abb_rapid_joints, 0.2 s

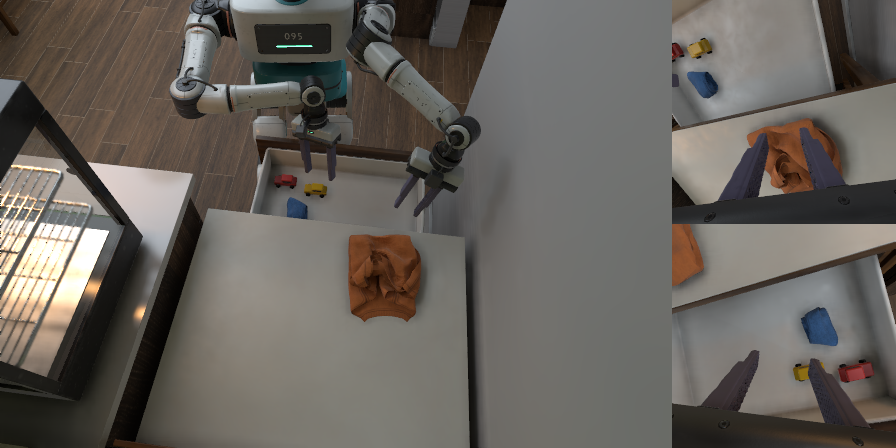R joints 91 5 -90 102 -104 89 -52, 411 64 776, 25 5 -97, -50 -85 -18, 69. L joints 117 -14 123 69 75 86 -64, 586 290 855, 13 -33 -93, 32 91 -27, 44. Torso joints 195. Base. Camera 1189 69 1829, -49 3 -87, 3 100 1
T_ROB_R: MoveAbsJ [90.9,5.5,-89.7,101.9,-103.7,88.7,-52.1], vmax, fine, tool0;
T_ROB_R: g_MoveTo 69.3;
T_ROB_L: MoveAbsJ [117.3,-13.8,123.4,69.4,74.7,85.8,-64.3], vmax, fine, tool0;
T_ROB_L: g_MoveTo 44.4;
Set_torso [195.3];
Set_base [0.0,0.0,0.0];

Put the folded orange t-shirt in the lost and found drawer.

T_ROB_R: MoveAbsJ [91.0,6.1,-87.7,99.3,-102.6,88.0,-51.0], vmax, fine, tool0;
T_ROB_R: g_MoveTo 64.3;
T_ROB_L: MoveAbsJ [116.2,-13.5,122.7,68.0,75.2,86.2,-55.7], vmax, fine, tool0;
Set_base [0.2,0.0,0.0];
